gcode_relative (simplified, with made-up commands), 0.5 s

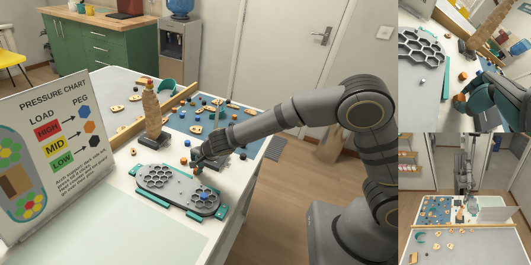R 546 -94 24, 0 1 -100, 66 -75 0, 8, tips 13 25 104, 13 54 105, 6 37 56. Base. Camera 403 482 596, 20 -79 -58, -95 -29 7

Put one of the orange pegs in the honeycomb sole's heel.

G91 G1 X-28.2 Y34.7 Z66.5 A-0.4 B0.3 C2.9 S0.0
M100 (middle) 0.1 0.6 -3.0
